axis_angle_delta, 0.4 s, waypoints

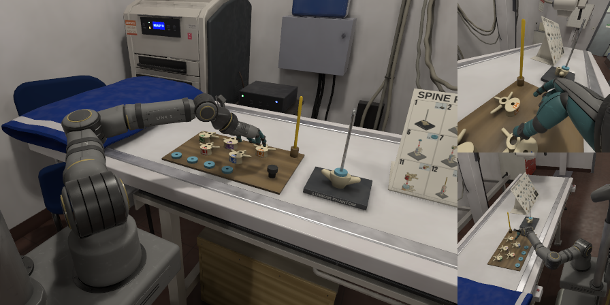R 582 -93 81, 59 8 -80, 14 -99 0, 47, tips 13 -1 104, 13 80 105, 5 37 62. Base. Camera -239 -436 515, 78 41 -47, 47 -88 1

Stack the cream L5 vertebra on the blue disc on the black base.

position: 3.2 9.7 -1.6; rotation: 0.03 -0.22 0.98 3.6; gripper: 4.7; thumb: 0.0 0.0 0.0; index: 0.0 0.0 0.0; middle: 0.0 0.0 0.0
base: 0.0 0.0 0.0
